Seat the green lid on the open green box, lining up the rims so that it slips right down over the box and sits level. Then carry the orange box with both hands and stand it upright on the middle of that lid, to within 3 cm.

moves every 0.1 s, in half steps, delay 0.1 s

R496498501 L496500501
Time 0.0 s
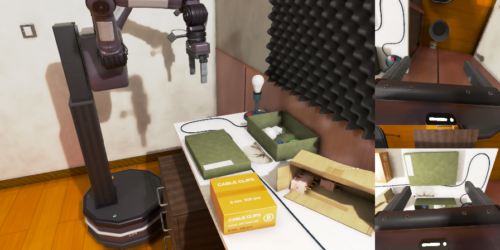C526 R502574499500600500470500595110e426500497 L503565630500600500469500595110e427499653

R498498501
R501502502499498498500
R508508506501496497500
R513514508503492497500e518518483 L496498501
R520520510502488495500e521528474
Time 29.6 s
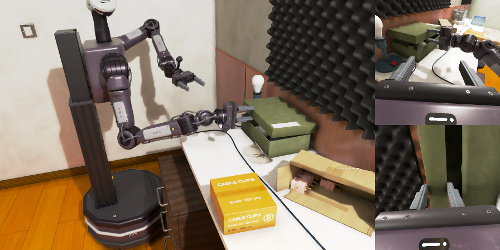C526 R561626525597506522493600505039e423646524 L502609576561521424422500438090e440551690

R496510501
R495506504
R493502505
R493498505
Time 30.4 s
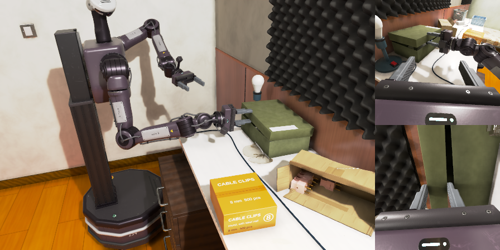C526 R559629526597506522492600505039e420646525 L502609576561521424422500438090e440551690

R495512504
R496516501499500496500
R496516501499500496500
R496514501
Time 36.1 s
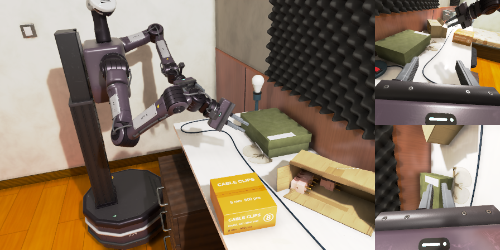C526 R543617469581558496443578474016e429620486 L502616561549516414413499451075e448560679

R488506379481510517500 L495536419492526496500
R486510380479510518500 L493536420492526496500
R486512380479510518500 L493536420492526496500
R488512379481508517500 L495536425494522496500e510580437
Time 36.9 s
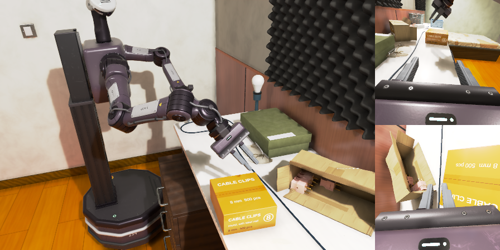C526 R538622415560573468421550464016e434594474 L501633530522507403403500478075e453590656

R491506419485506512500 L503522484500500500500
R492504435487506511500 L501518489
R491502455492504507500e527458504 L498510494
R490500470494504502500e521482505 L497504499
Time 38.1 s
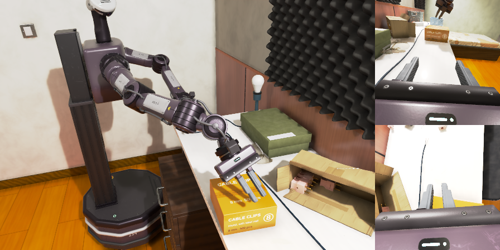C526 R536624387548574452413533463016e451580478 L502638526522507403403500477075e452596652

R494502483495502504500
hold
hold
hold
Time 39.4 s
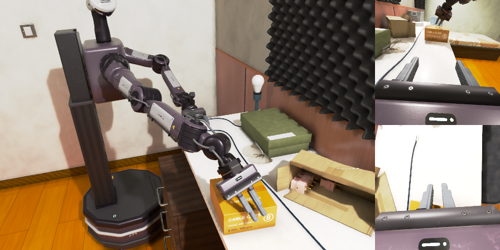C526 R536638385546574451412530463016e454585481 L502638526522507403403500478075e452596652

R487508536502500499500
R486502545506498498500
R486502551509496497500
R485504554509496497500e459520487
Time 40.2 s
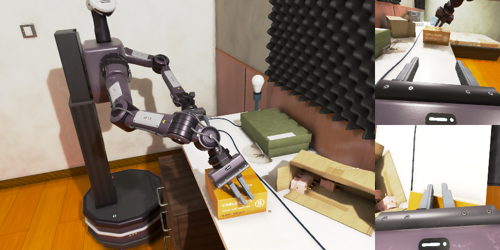C526 R531640409552577464416539463016e433599476 L502638527522507403403500478075e452596652

R482506578517492494500
R482506576517494494500
R482506576518494496500
R484508575518492496500
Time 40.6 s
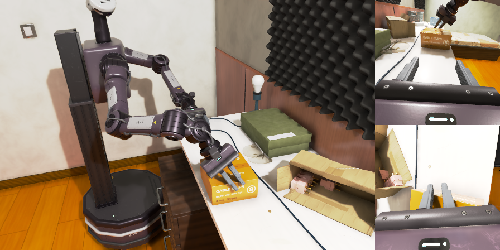C526 R528640423556578474419546464016e428607478 L502638527522507403403500478075e452596652

R484508575518494496500
R484508577518496496500e481526513
R484508577518496496500e472514503
R484508575518496496500e463504498
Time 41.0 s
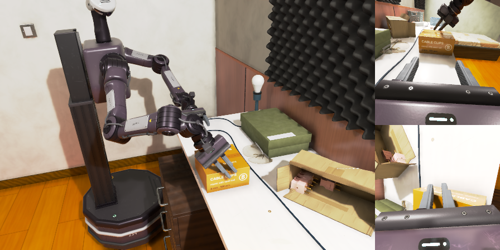C526 R525640442560579488422554468016e422614481 L502638527522507403403500478075e452596651

R484510575516496497500e461502499
R484510575516496497500e460500499
R484510575518496496500e459498497
R484510575518498496500e457496498
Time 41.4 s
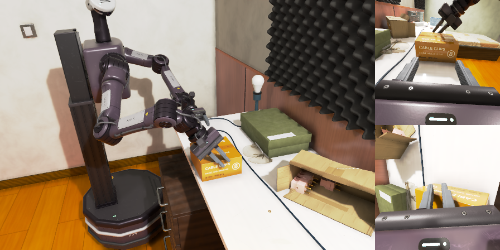C526 R522640458563578498425560473015e413613480 L502638527522507403403500478075e452596651

R484510575516498497500e457494498
R484512575515496495500e457490498
R484512571515496495500e461490499
R484512565514496497500e472502505 L499498498
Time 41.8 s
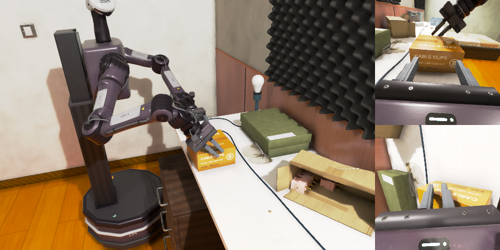C526 R518640474565575508427565479015e404611479 L502638527522507403403500478075e452596651

R488512551510498499500e484512510 L501498491
R493512536e491514510 L502498487
R496512525502498499500e494510506 L504500486
R496512518 L501498485e495512487
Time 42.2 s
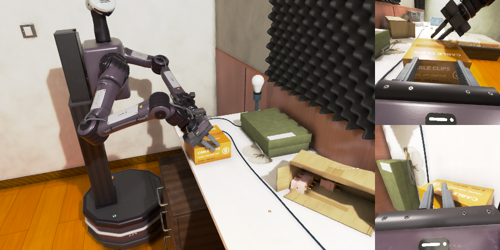C526 R517640482566574512428567482015e402612480 L503638525522507403403500478075e451597650

R494512515 L500498487e495514491
R497514516 L495498487500502500500e495512491
Le497510486
hold
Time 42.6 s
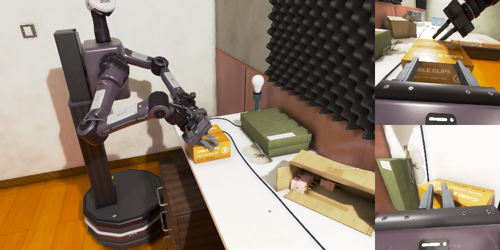C526 R516640483566574511428567481015e401613481 L504638524524507403403500476075e451599649

hold
R498512513 L493498486
R498508513 L493496486
R498500513e499496498 L493490486
R499488515e499486492 L491482486500502500500
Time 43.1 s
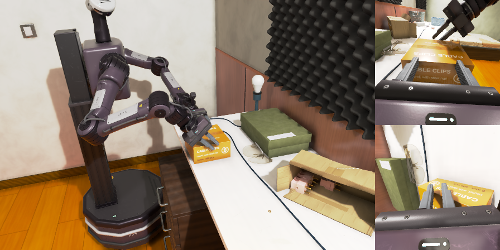C526 R516640483566575511428567481016e401612481 L504638524524508403403500476075e451599649

R501476515501496497500e502476487 L491468486499500498500
R501464515503494497500e508476487 L491458486497498499500
R501462516504494499500 L489458487498498501500
R501466516502494499500 L491464486498498501500
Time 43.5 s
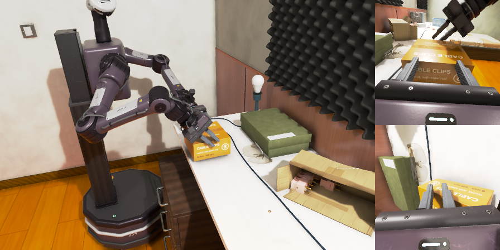C526 R516634483565575513428566480017e402607478 L503632524526508404403500474075e452595652

R501474515 L493472486
R500484513 L493478486
R500490513 L493484486
hold
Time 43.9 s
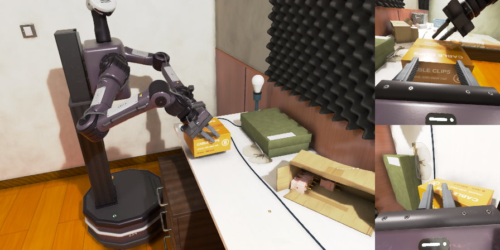C526 R517631483565575513428566479017e403606477 L503629524527509404404500473075e452593653

hold
hold
R501488515504496499500 L493484486497500499500
R503480516504494499500 L494476487497498499500
R508470516504492499500e514476487 L494466487497496499500
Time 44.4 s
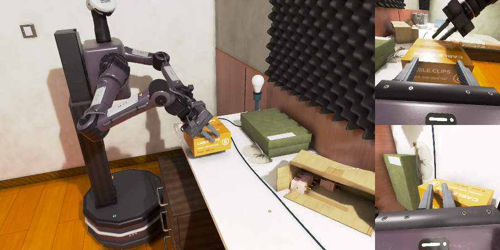C526 R517630483565575514428566478017e404606477 L503628524528508404404500472075e453592653

R511462519504490499500e517464481 L496458489498494501500
R516454522502488499500e526466483 L499450490498492501500
R521450524502486499500 L503446490497490499500
R531454529504486499500 L511450494497490499500
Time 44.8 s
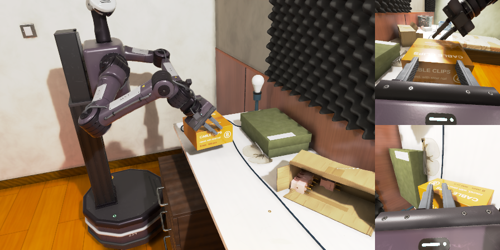C526 R521621485564575519430566473017e410598473 L504619524535508407406500465075e454588656

R539462533504484499500 L519458500497488499500
R545470537502484499500 L526464502496488499500
R550474540502484499500 L533470503497488499500
R555476542502484499500 L538476506498490501500
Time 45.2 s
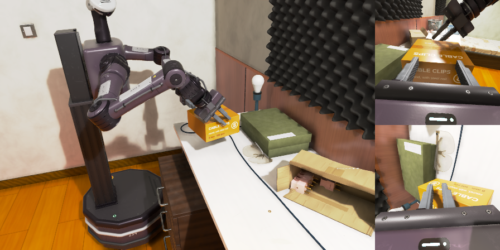C526 R531615490561575526433566466017e421591471 L510613527545508411411500455075e454585658

R555480542502484499500 L541478507498490501500
R553484543503486497500 L541482507497490499500
R553488543503488497500 L543486508497492499500
R553490543502488499500 L546488510497494499500
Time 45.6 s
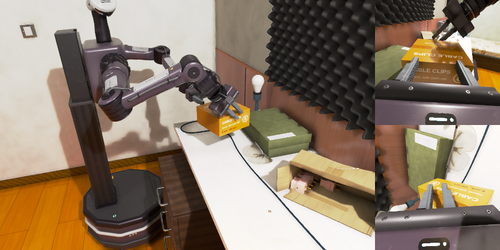C526 R544613497559574531437567460017e432582471 L519611531553508415415500447075e454585658

R553492543502488499500 L548490509497494499500
R553492543502490499500 L548492509497492499500
R553492543502490499500 L547492507497492499500
R554492545504488499500 L548492509497494499500
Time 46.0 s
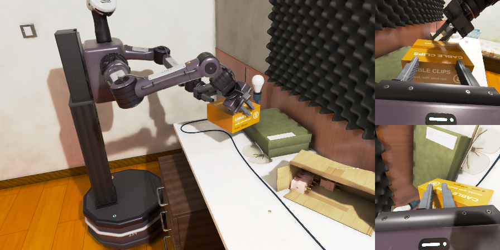C526 R557613503557575535440566456017e443571474 L530610536558508419419500442075e454585658

R552492546504488499500 L548492509497494499500
R551490544502490499500e557448537 L547492507498492501500
R553488543502490499500e557444544 L548492509498492501500
R553486543502488499500e560452551 L548492509497492499500
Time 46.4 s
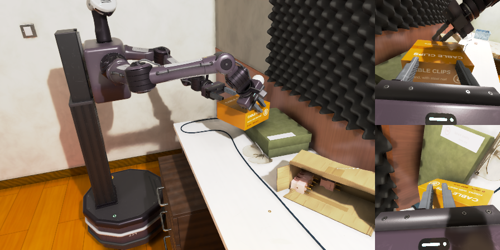C526 R569613510554575539443566452017e455561482 L541610541563508423423500436075e454586655

R551488544502488499500e559462556 L548492509497494499500
R549490542502490499500e558472558 L548494509499494498500
R546490541501490497500e554478560 L543496508499494498500
R538496536e549490555 L536500507497496499500
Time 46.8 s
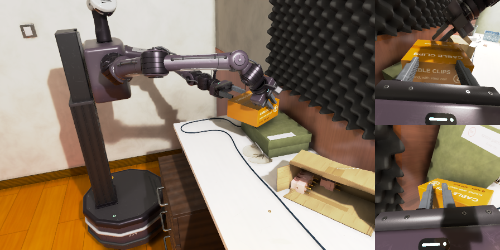C526 R580614515552575542445566449017e464555490 L550611545567508427426500432075e454586653

R530500532502494499500e542500549 L531504504497498499500
R520504527 L523508500
R510506522 L513510495499500498500
R502504518 L508508493
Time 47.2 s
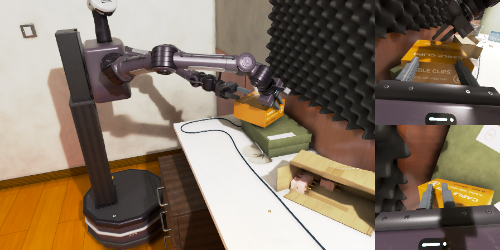C526 R588617519551575543446566448017e472555499 L557615548569508428428500431075e453589648

R499502515 L503504490
R497498516 L499504492
R496498514 L497502492
R499498509 L495500493
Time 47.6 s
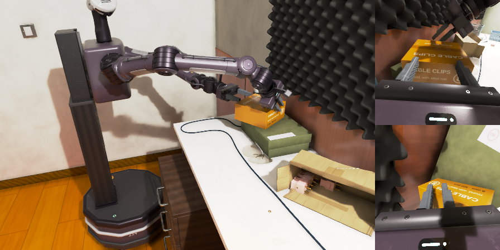C526 R588619519551575543447567448016e473556500 L557617548569508428428500431075e453590647

R502498506 L494498494
R504498501 L490496497
R506498498 L490496501
R507498495 L491496503
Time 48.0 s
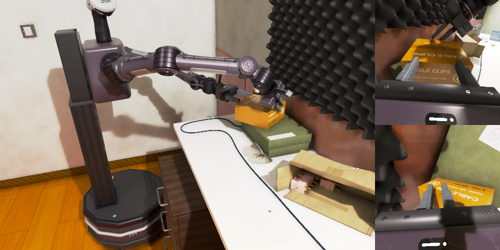C526 R589619519550575545447567448016e474557502 L556617548569507428428500431075e453591647

L494498506
R504498494 L497498503500500500500
hold
hold
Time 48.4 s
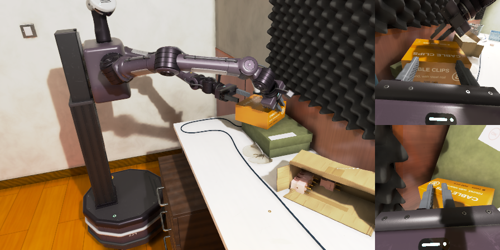C526 R589619519550574545447567448016e475557503 L555617549569507428428500431075e453591648

L496498501
hold
R501496496 L497498503
R501490496 L491498510
R501478496 L482496517
R499460498 L469496528
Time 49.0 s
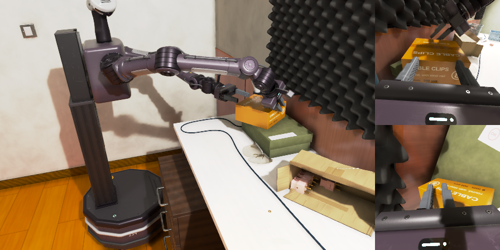C526 R590618519550575544446567448016e475557503 L554617550569507428428500431075e453590652

R494446502 L455494535
R486448509 L445488536
R477454520500498500500 L434482529e495480559
R459472540503498501500e476474481 L423476516
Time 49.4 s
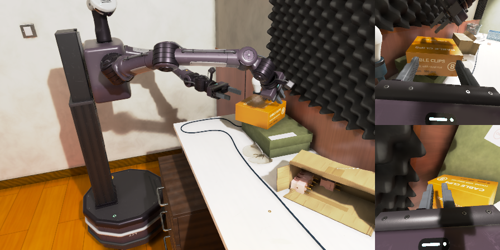C526 R588608521550574545447567448016e472551501 L543615557569507428428500431075e452587667

R442486558503498503500 L416470508
R429494569503500503500 L415468504
R422500575506498504500 L422468506
R420502581506498504500 L440476504
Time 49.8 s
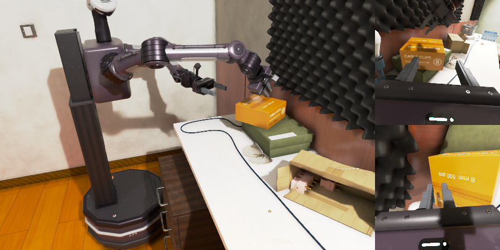C526 R574607535548574548446567449016e462548492 L525608559569507428428500431075e450582678

R422504580504498505500 L461484503
R430508573504498505500 L479492501
R439516561504498505500
R457532542503498503500
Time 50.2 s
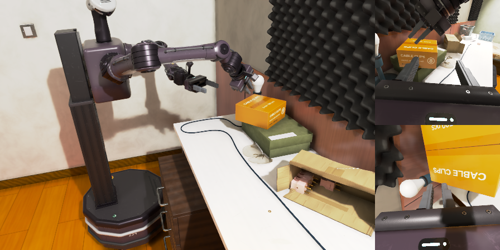C526 R559609551545574550444567451016e457550486 L520607559569507428428500431075e449582680

R476544523503498501500
R491548505
R502540495 L499498503
R511526488
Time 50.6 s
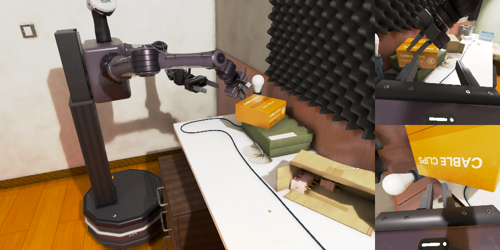C526 R556618554544574551444567451016e457552486 L520607559569507428428500431075e449582680

R516510484
R518502479
R522500478
R523498475
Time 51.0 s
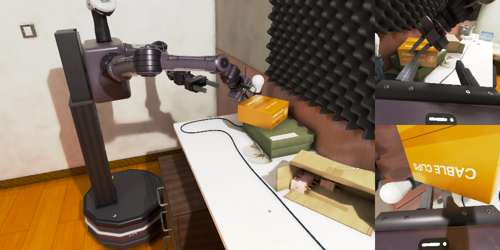C526 R560621550544574551444567451016e459553487 L520606559569507428428500431075e449582680

R521498476
R522498478
R520496478
R515496482
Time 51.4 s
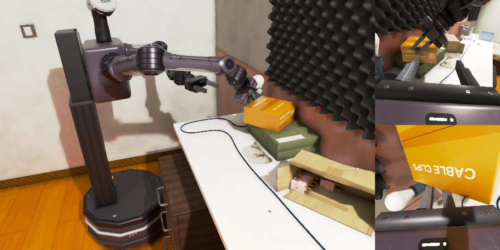C526 R566621544544574551444567451016e462552489 L520607559569507428428500431075e449582680

R511498488
R504498494
hold
hold
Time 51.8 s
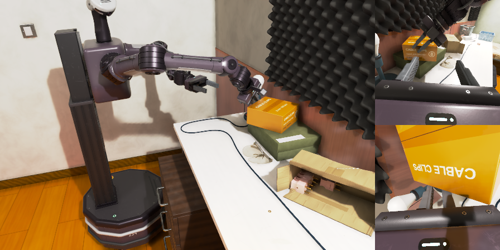C526 R568621542544574551444567451016e462552490 L520607559569507428428500431075e449582680

R493496505500500500534
R486494509
R477486512501500497500
R467474509504500494500e473518471
R457454498511500490500
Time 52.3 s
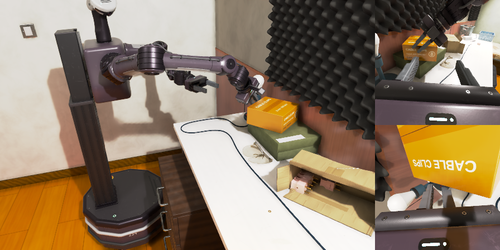C526 R565619544545573552445568452026e459554486 L520607559569507428428500431075e449582680

R453436487516500486500
R452428483516500484500
R454430482516500484500 L498498501
R464446489513500489500
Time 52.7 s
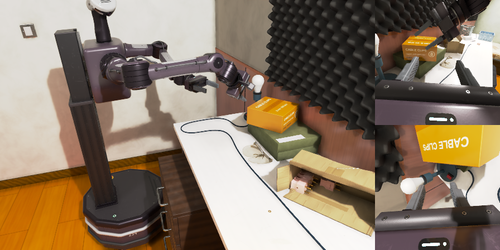C526 R555606541552561559453579460050e444567475 L520606559569507428428500431075e449582680

R477466493508498493500
R488482496
hold
hold
